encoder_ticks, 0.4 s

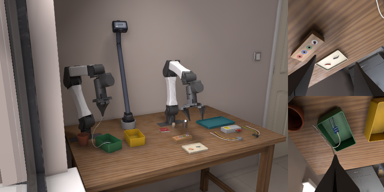R joints 24 -29 111 81 94 23, 203 -231 182, 29 5 -96, -2 100 4, 0. L joints 5 -10 114 55 87 -46, 347 299 125, 36 -8 -93, 74 63 23, 75. Camera 1452 -561 608, -88 41 -24, 42 91 0
2325,1723,3310,2972,3122,2306,0,2105,1932,3344,2674,3043,1527,75

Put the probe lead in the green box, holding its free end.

2435,1806,3233,2962,3121,2522,0,2105,1932,3344,2674,3043,1527,75
